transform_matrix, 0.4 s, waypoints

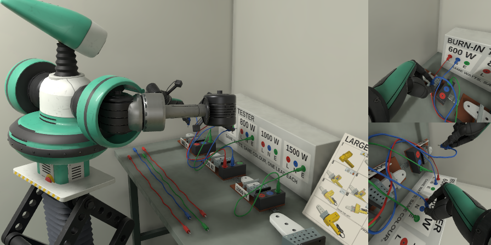R 673 -133 961, 64 -43 -64, 45 88 -14, 1, tips 14 35 125, 16 58 126, 6 44 67, -10 42 60, -21 41 55. L 652 79 958, 30 -45 -84, -85 -53 -2, 1, tips 13 -35 124, 16 -59 126, 7 -44 68, -10 -42 61, -22 -41 55. Base. Camera -623 -1050 1559, 70 63 -34, 67 -75 -2
right matrix: -0.628 0.446 0.638 0.673 0.193 0.883 -0.427 -0.133 -0.754 -0.144 -0.641 0.961; gripper: 0.001; thumb: 0.014 0.035 0.125; index: 0.016 0.058 0.126; middle: 0.006 0.044 0.067; ring: -0.010 0.042 0.060; little: -0.021 0.041 0.055
left matrix: 0.438 -0.846 0.304 0.652 -0.714 -0.533 -0.455 0.079 0.547 -0.017 -0.837 0.958; gripper: 0.001; thumb: 0.013 -0.035 0.124; index: 0.016 -0.059 0.126; middle: 0.007 -0.044 0.068; ring: -0.010 -0.042 0.061; little: -0.022 -0.041 0.055
base: 0.000 0.000 0.000

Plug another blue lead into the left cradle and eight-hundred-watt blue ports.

right matrix: -0.647 0.375 0.664 0.705 0.140 0.914 -0.381 -0.143 -0.750 -0.153 -0.644 0.944; gripper: 0.000; thumb: 0.014 0.042 0.123; index: 0.017 0.052 0.125; middle: 0.007 0.044 0.067; ring: -0.010 0.041 0.060; little: -0.021 0.041 0.054
left matrix: 0.432 -0.828 0.359 0.668 -0.623 -0.561 -0.545 0.055 0.652 0.012 -0.758 0.907; gripper: 0.000; thumb: 0.015 -0.041 0.123; index: 0.017 -0.052 0.124; middle: 0.007 -0.044 0.067; ring: -0.010 -0.041 0.060; little: -0.022 -0.041 0.054
